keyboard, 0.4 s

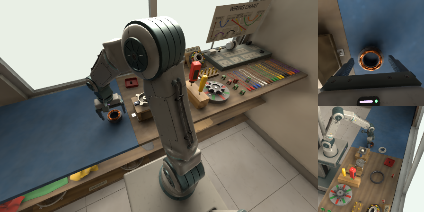R -247 538 395, 0 100 0, -91 0 -41, 104. Camera 576, 0 76 65, 100 0 0

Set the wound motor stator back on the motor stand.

> d1 f10
